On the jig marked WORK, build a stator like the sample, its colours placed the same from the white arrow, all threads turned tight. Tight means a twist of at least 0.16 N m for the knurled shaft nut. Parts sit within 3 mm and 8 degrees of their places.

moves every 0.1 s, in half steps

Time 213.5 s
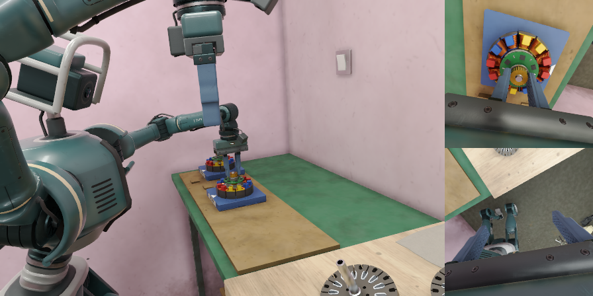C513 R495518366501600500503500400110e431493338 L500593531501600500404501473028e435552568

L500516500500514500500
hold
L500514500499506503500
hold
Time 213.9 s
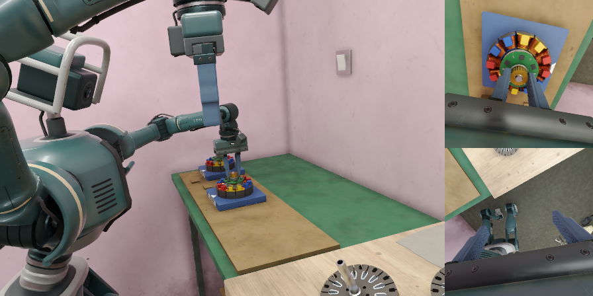C513 R495518366501600500503500400110e431493338 L500593531500600500403501478028e435552568

hold
L500502500500500500518
L500502500500502500500
hold
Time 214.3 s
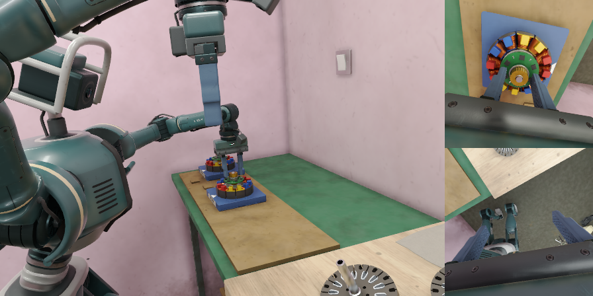C513 R495518366501600500503500400110e431493338 L500593531500600500402500478046e435552568

L500496500
L500488500
L499478503
L494462513
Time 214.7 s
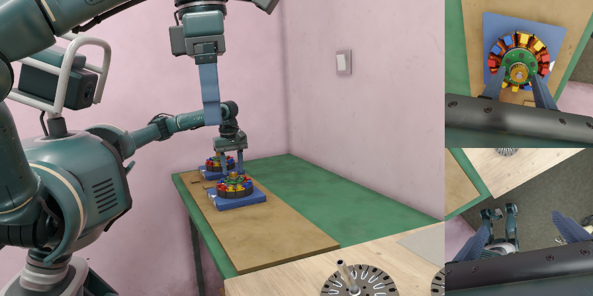C513 R495518366501600500503500400110e431493338 L500590532500600500402500479046e435551567

L486448527
L474446553
L463452574499500503500
L456464590
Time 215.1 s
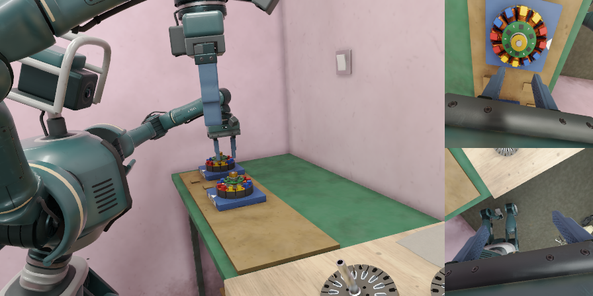C513 R495518366501600500503500400110e431493338 L494579544500600500402500478046e429550570

L453474593
L450484595
L450490595
L453496596
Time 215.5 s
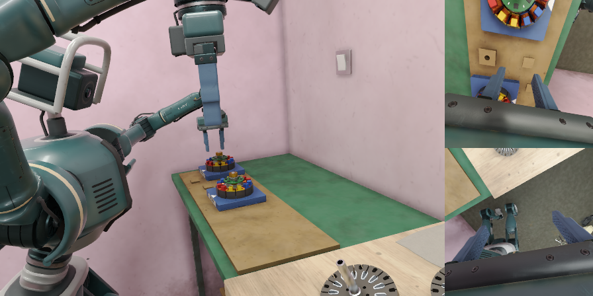C513 R495518366501600500503500400110e431493338 L484576564500600500402500478046e417551572

L454502595
L457506584
L463510571
L475516552
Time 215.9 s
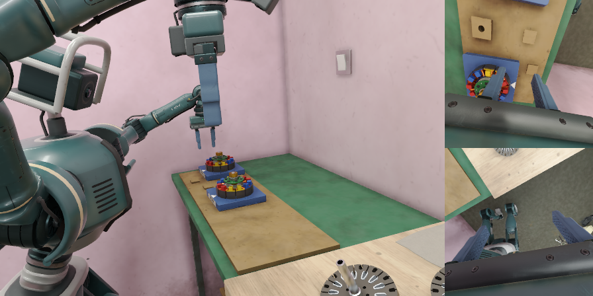C513 R495518366501600500503500400110e431493338 L475578581500600500402499478046e408552573

L486518534
L491512517
hold
hold
hold
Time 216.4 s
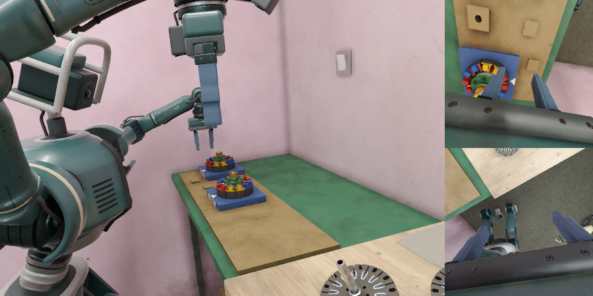C513 R495518366501600500503500400110e431493338 L474580584499600500402499478046e406553573

hold
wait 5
L500502500
hold
hold
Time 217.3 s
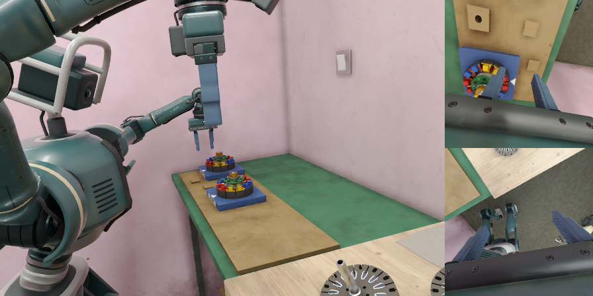C513 R495518366501600500503500400110e431493338 L474580584499600500402499478046e406553573

hold
hold
hold
hold
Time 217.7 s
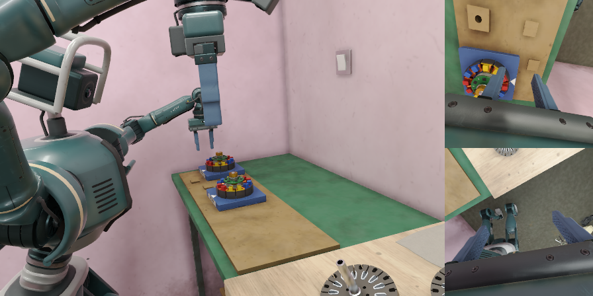C513 R495518366501600500503500400110e431493338 L474580584499600500402499478046e406553573

done
